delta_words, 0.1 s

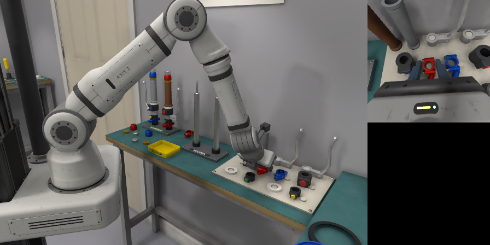R 281 477 841, 47 70 54, 75 1 -66, 37. Camera 499, 0 35 94, 100 0 0

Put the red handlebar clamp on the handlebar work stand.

R right 0 close 15
